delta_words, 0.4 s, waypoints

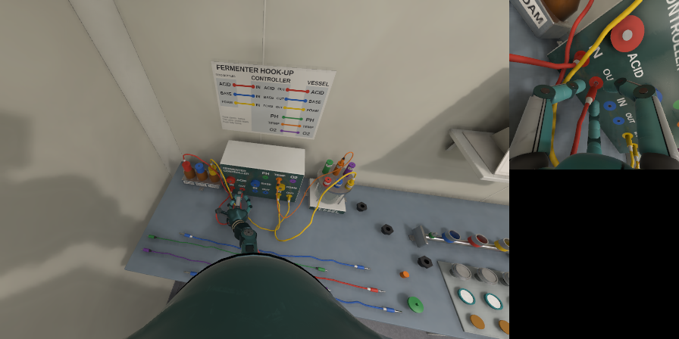R -67 815 473, 8 12 99, 87 -50 -1, 33, tips 0 -25 152, 22 12 150, -21 12 150. Base. Camera 875, 0 79 61, 100 0 0

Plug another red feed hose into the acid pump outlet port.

R near 1 tipaway 0 open 1t500495500i499500503m501500502 B500500500
